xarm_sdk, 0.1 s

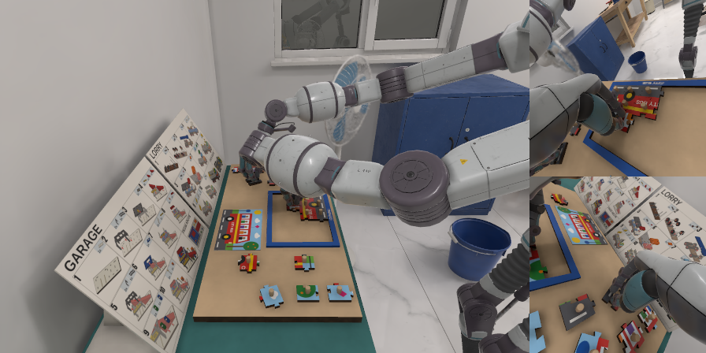R 863 -293 849, 3 3 -100, 71 71 4, 0, tips 21 47 153, 34 68 154, 9 67 154. L 706 -141 849, -2 -2 -100, 66 75 -3, 0, tips 21 -47 153, 34 -66 155, 9 -68 154. Base. Camera 648 749 1451, 14 -86 -50, -99 -15 -3
right.set_servo_cartesian([862.9, -293.1, 849.0, 177.7, -0.1, 135.1])
right.set_gripper_position(2)
right.move_thumb(21.5, 46.8, 152.9)
right.move_index(34.2, 68.2, 154.5)
right.move_middle(8.9, 66.8, 154.0)
left.set_servo_cartesian([705.8, -140.6, 849.2, -178.4, 0.0, 139.0])
left.set_gripper_position(2)
left.move_thumb(20.9, -46.7, 153.3)
left.move_index(33.6, -66.2, 154.8)
left.move_middle(8.9, -68.4, 154.1)
base.move(0.0, 0.0, 0.0)

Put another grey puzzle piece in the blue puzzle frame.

right.set_servo_cartesian([863.0, -293.2, 849.2, 177.7, -0.1, 135.1])
right.set_gripper_position(0)
right.move_thumb(21.6, 50.2, 151.9)
right.move_index(33.7, 66.4, 153.8)
right.move_middle(8.7, 64.7, 153.2)
left.set_servo_cartesian([704.8, -141.5, 848.2, -178.4, 0.1, 139.0])
left.set_gripper_position(6)
left.move_thumb(20.9, -45.7, 153.3)
left.move_index(33.6, -67.2, 154.8)
left.move_middle(8.9, -69.4, 154.1)
base.move(0.0, 0.1, 0.0)
